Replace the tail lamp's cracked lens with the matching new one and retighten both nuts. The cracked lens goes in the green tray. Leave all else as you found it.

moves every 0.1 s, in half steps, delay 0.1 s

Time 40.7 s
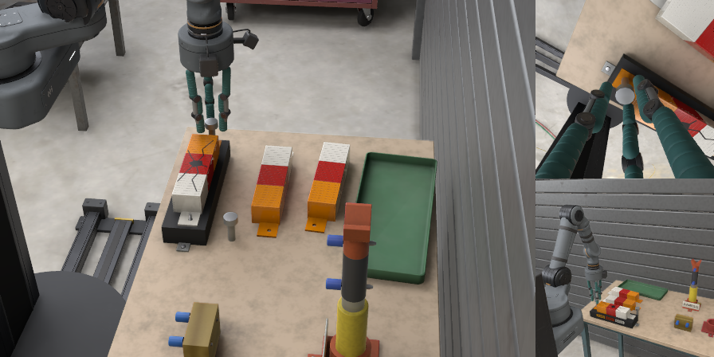C538 R469749610500600500587500451034e441623618

R500500500500608500500
R500500500498610501500
R500500500498606501500
R500500500500590500500
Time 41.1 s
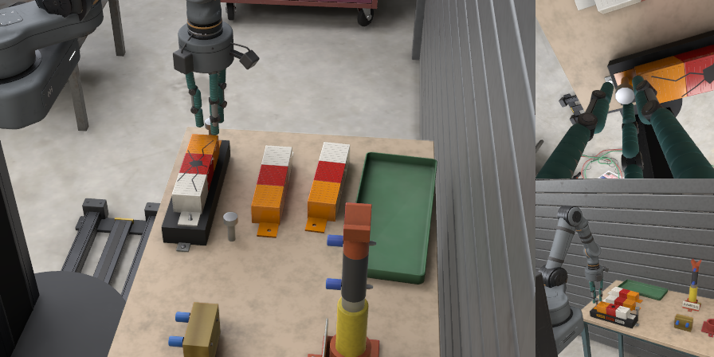C538 R469749610500600500513500401031e440624620

R500500500500566500483
R500500500500522500500
R498500501500478500500
R500500500500434500500
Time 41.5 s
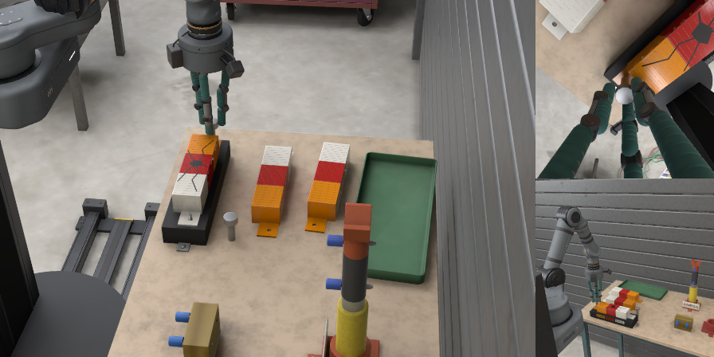C538 R469749610500600500488500401026e440625620

R501500502500404500500
R501500502500392500500
R501500502500390500500
R501500502500390500500
